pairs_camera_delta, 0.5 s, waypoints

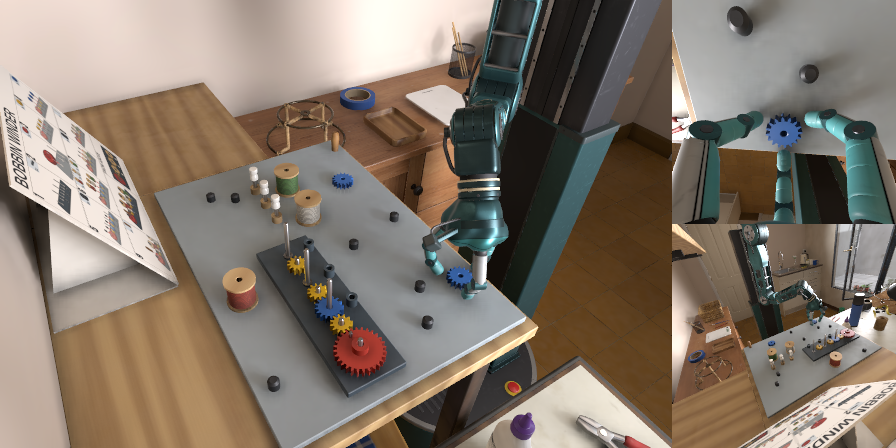R 207 83 804, -1 75 66, -10 -66 75, 57, tips 0 -37 152, 32 18 152, -32 19 152. Base. Camera 1537, 1 -75 -66

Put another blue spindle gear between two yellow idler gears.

position x=+0 y=+0 z=+0 rotation rx=+0.0 ry=+0.0 rz=+0.0 grip=-16 thumb thumb_x=+0 thumb_y=+9 thumb_z=+0 index index_x=-7 index_y=-4 index_z=+0 middle middle_x=+8 middle_y=-5 middle_z=+0 | base forward=+0 left=+0 turn_left=+0.0
